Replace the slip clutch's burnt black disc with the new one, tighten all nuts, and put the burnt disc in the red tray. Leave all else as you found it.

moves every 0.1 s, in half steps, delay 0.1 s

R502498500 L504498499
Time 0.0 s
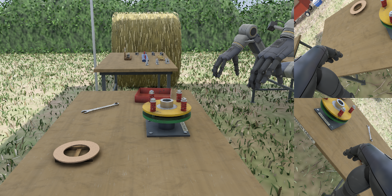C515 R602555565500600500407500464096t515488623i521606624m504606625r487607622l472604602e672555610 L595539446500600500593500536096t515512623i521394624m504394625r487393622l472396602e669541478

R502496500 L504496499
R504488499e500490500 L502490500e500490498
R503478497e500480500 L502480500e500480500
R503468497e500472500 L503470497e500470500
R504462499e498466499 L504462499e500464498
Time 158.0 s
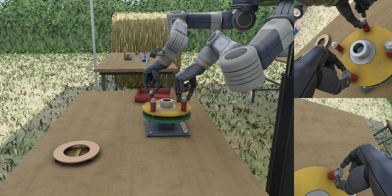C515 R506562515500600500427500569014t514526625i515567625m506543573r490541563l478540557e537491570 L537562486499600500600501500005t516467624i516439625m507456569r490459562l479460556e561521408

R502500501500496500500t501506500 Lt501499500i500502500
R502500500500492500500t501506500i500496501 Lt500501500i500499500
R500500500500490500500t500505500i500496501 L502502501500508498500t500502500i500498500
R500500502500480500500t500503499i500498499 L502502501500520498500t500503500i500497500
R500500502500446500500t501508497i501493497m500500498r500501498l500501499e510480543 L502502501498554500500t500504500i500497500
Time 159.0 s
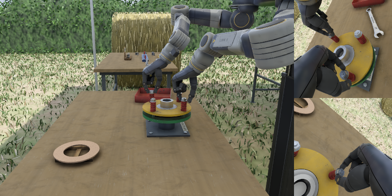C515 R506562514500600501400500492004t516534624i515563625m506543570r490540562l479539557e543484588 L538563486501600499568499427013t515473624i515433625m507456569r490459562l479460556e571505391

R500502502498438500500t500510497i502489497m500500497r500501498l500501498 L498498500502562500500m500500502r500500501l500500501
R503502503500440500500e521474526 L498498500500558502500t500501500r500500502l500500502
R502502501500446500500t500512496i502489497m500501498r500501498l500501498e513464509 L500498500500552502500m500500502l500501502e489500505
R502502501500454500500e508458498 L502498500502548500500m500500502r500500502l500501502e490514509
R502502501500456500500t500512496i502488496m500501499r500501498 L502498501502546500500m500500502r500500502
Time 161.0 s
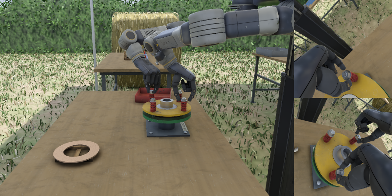C515 R506562515500600499582500443004t514535624i516562625m507545563r490543556l478542551e539503576 L537563486500600500401501516014t515473624i515432625m507456574r490459566l479461559e543497427

hold
Rt502513496i502487496 L502498500500504502500t500497500i500501500
R504502499500502500500t501505499i501495499 L502498500500508502500t500496500i500503500
R504502499500508500500t500499500i500501500 L504500499500502500500t500496500
R504502501500520500500t500498500i500502500 L504500499500484500500t500496500i500503500
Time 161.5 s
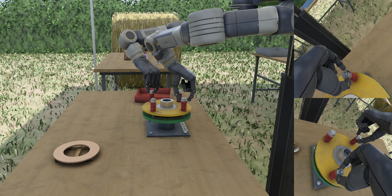C515 R506562515500600500582500443005t514534625i516562625m507545563r490543556l478542551e539502575 L537562486500600500402500520010t515470624i515434625m507456574r490459566l479461559e542497428

R504502501500554500500t500497500i500503500e519508553 L502500500500446500500t500501500i500503500e513510462
R504502499500588500500t501496500i500504500 L502500500500410500500i500503501e529514433
R504502501500604500500 L504500499502394500500i500503501e541512416
R504498501500604500500i500502500 L504498499502394501500t501495499i500502499r500500499
R504496499498596500500i500501500e541488568 L502498500500404500500t501490498i501505498m500500498r500500498l500500499e555510421
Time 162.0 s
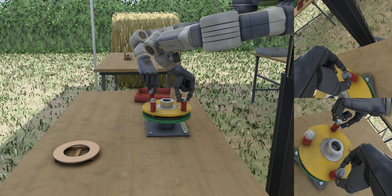C515 R506563515500600501528501404012t514529625i516567625m507545563r490543556l478542551e546504592 L537563486500600500412500453010t515472624i515437626m507456574r490459566l479461559e548499415

R501496498498588500500t500499500m500500501e529458551 L502498500500412500500m500500497r500500497l500500498
R502500500498578500500t500497500i499499500m500499505r500499502l500500503e516440533 L502500500500422500500t501492499i500505499m500500497r500500497l500500498
R502500500498564500500m500500506r500498506l501498505 L502500500502436500500m500500497r500500497l500500498
R502498500498556500500m500500506r500499504l501497506 L504500499502444500500l500499498e533490467
R502498500500554500500m500500505r500497504l500499503e491430488 L502500501500446500500t503493498
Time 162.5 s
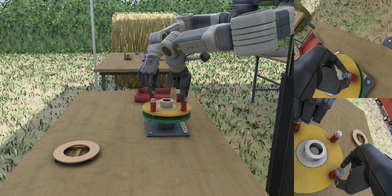C515 R506563515500600501456500410014t514526625i515567625m507544568r490541560l478541555e553493604 L537562486500600500468500405005t514468624i516439625m507456570r491460562l479461556e562499397

R504498499500554500500m500499504r500498504l500500502 L502502501500446500500
R504498499498554499500m500499503l500500502 L502502500500446502500t503491497i501505498m500500499r499499499e519458483
R502500500498554499500m500500502e487502482 L504502499499446502500t503492498i501504499l500500499
R500498500500556500500r500501501 L502502500498446500500
R500498502500556502500r500501501 L502502501500446498500t503492498i501507498m500500499r500500499e497448505
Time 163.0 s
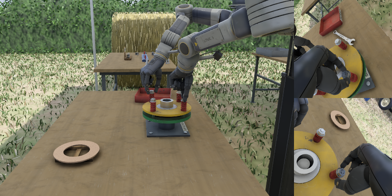C515 R506562515501600500418501443014t514526625i515567625m507543573r490539565l478540559e551483601 L537562485500600500519500402004t514467624i516439625m507456568r490459561l478460555e567488392

R500498500499552502500l501499501 L504502501500448498500t503490497i501509497e500494502
R500498500500552500500 L504502501500448500500e511554487
R501498498500552500500t501500500r500500501 L504502501500446500500t504488497i501510497m500500498r500499498l500500499
R502498500500560500500e472518453 L504502499498438500500t504487496i501511496l500499498
R502500501500576500500 L504502501498424500500t505486496i502512496m500500498r500499498
